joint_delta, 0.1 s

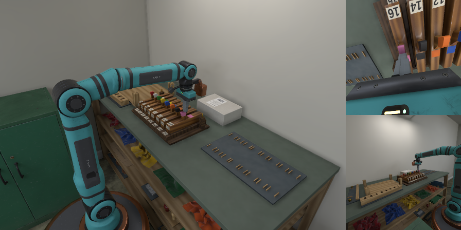R joints -4 -4 100 0 84 0, 611 39 1001, 0 0 -100, -7 100 0, 0. Base. Camera -12 -847 1610, 45 73 -51, 85 -53 -1

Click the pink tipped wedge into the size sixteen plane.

R500500502500498500501 B500500500
